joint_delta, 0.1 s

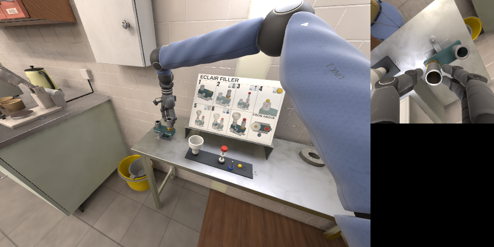R joints 117 0 -112 83 -72 29 134, 782 177 135, 0 0 -100, 79 61 0, 43, tips 0 -33 176, 15 32 178, -15 32 179. Torso joints 642. Camera 146 8 562, 82 9 -57, 11 -99 0

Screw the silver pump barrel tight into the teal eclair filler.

R522494467507539525255501t500499500i500500500m500500500
